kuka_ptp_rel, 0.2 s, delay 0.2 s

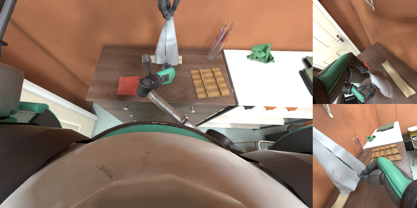R joints 13 -1 -54 95 120 93 -30, 470 -2 289, 87 12 -47, 14 -99 0, 0, tips 15 41 126, 23 50 126, 5 49 126, -12 47 122, -27 49 109. L joints 111 -1 -102 66 85 -116 151, 515 6 508, 18 0 -98, -4 -100 -1, 0, tips 15 -37 126, 22 -49 125, 4 -48 125, -12 -47 122, -28 -49 109. Torso joints 356. Base. Head 6 66. Camera 72 6 720, 38 4 -92, 10 -99 0

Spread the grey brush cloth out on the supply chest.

; hold
